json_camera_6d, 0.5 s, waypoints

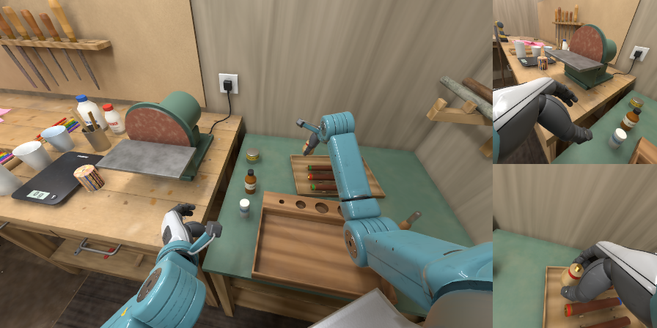R 231 -57 729, -25 57 78, 56 -58 60, 35, tips 15 21 124, 22 71 125, 4 70 125. L -106 128 471, 39 4 92, 85 36 -37, 63, tips 15 -8 125, 21 -86 126, 4 -86 125. Base. Head -22 44. Camera 599, 0 -72 -69
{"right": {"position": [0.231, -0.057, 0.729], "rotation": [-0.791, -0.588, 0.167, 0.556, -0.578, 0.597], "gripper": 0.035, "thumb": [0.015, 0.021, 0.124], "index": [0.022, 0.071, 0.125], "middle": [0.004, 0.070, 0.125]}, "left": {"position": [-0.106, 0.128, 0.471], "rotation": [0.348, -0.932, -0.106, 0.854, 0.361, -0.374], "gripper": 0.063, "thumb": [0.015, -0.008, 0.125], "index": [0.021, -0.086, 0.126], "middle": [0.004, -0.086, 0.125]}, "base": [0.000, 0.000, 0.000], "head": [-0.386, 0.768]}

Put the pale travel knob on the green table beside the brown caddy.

{"right": {"position": [0.114, 0.034, 0.636], "rotation": [-0.952, -0.203, -0.228, -0.026, -0.690, 0.723], "gripper": 0.020, "thumb": [0.016, 0.040, 0.119], "index": [0.021, 0.058, 0.122], "middle": [0.005, 0.064, 0.123]}, "left": {"position": [-0.106, 0.128, 0.470], "rotation": [0.348, -0.932, -0.106, 0.854, 0.361, -0.373], "gripper": 0.063, "thumb": [0.015, -0.008, 0.125], "index": [0.021, -0.086, 0.126], "middle": [0.004, -0.086, 0.126]}, "base": [0.000, 0.000, 0.000], "head": [-0.386, 0.768]}
